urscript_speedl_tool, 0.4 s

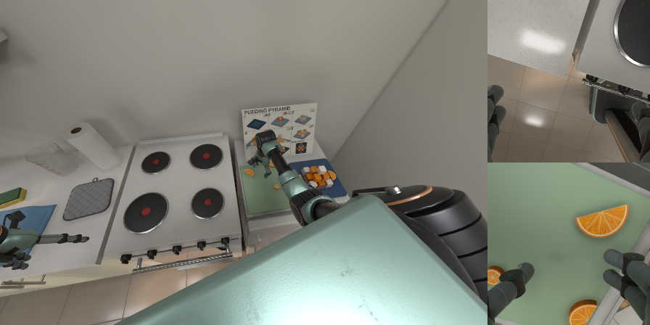R 92 729 483, 0 100 0, -55 0 83, 71, tips 0 -45 146, 12 43 146, -12 44 146. L -566 546 75, 0 100 0, 91 0 41, 126, tips 0 75 145, 12 -74 147, -12 -74 147. Base. Head -24 54. Camera 790, 0 81 59, 100 0 0

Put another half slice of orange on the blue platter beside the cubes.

speedl(in_tool([0.096, 0.088, 0.028, 0.02, 0.00, -0.17]), a=5) # right
rq_move(110) # right
set_thumb([0.000, 0.000, 0.000]) # right
set_index([0.000, 0.000, 0.000]) # right
set_middle([0.000, 0.000, 0.000]) # right
speedl(in_tool([0.000, -0.001, 0.000, 0.00, 0.00, 0.00]), a=5) # left
rq_move(0) # left
set_thumb([0.000, 0.000, 0.000]) # left
set_index([0.000, 0.000, 0.000]) # left
set_middle([0.000, 0.000, 0.000]) # left
set_base([0.000, 0.000, 0.000])
set_head([0.00, 0.00])
